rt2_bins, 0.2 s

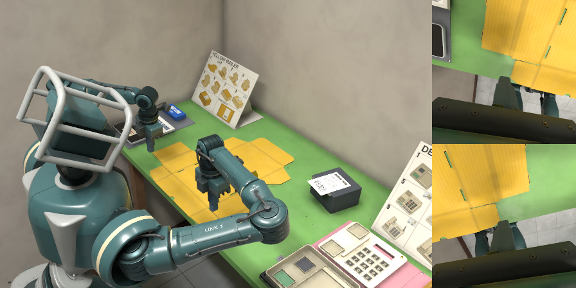R 372 -109 902, -1 -6 -100, -5 -100 7, 0. L 392 264 902, 1 6 -100, -6 -100 -6, 0. Base. Camera -250 -874 1816, 52 63 -57, 77 -64 0

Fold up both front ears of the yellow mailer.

0 128 128 122 128 128 128 254 128 128 122 128 128 128 255 128 128 128
